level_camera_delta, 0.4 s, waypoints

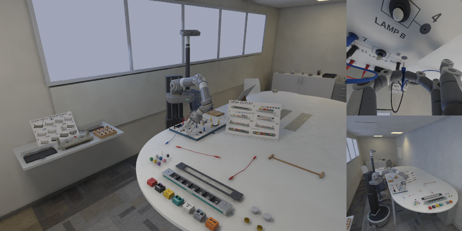R 106 721 1655, -55 81 21, -28 5 -96, 4, tips 0 -16 159, 30 102 174, 0 11 161, -30 92 177. Base. Camera 798, -1 35 94, 100 2 0

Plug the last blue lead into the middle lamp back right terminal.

R501502500500500500496t500508495i500505496m500487492r500501499
